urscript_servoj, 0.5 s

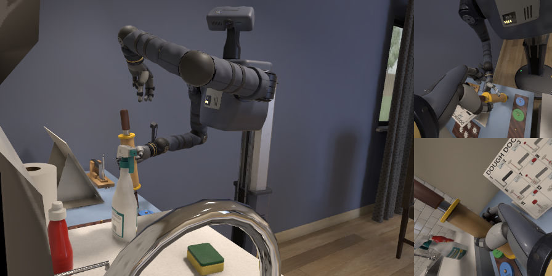R joints -21 27 -22 122 -5 -12 114, 429 -82 216, 43 90 -10, 89 -44 -14, 42, tips 15 18 124, 22 74 125, 4 75 125, -12 76 121, -27 88 110. L joints 96 25 -76 96 128 -85 -54, 403 -3 456, 0 0 -100, 64 77 0, 57, tips 15 -11 124, 24 -83 126, 6 -83 125, -9 -39 65, -22 -39 59. Torso joints 867. Base. Camera 789 1162 535, -48 -86 -17, -88 48 7
servoj([-0.3610, 0.4756, -0.3774, 2.1343, -0.0923, -0.2059, 1.9923]) # right
rq_move(144) # right
set_thumb([0.015, 0.018, 0.124]) # right
set_index([0.022, 0.074, 0.125]) # right
set_middle([0.004, 0.075, 0.125]) # right
set_ring([-0.012, 0.076, 0.121]) # right
set_little([-0.027, 0.088, 0.110]) # right
servoj([1.6728, 0.4280, -1.3195, 1.6764, 2.2277, -1.4761, -0.9402]) # left
rq_move(103) # left
set_thumb([0.015, -0.011, 0.124]) # left
set_index([0.024, -0.083, 0.126]) # left
set_middle([0.006, -0.083, 0.125]) # left
set_ring([-0.009, -0.039, 0.065]) # left
set_little([-0.022, -0.039, 0.059]) # left
set_torso([0.867])
set_base([0.000, 0.000, 0.0000])

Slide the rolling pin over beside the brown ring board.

servoj([-0.1338, 0.3459, -0.4462, 2.1524, -0.0744, -0.8306, 2.0114]) # right
rq_move(183) # right
set_thumb([0.017, 0.050, 0.114]) # right
set_index([0.021, 0.056, 0.121]) # right
set_middle([0.004, 0.065, 0.122]) # right
set_ring([-0.013, 0.071, 0.121]) # right
set_little([-0.027, 0.089, 0.110]) # right
servoj([1.6776, 0.6193, -1.3244, 1.8074, 2.2113, -1.4121, -0.8209]) # left
rq_move(102) # left
set_middle([0.006, -0.084, 0.125]) # left
set_ring([-0.009, -0.040, 0.067]) # left
set_little([-0.021, -0.039, 0.059]) # left
set_base([0.000, 0.000, -0.0004])
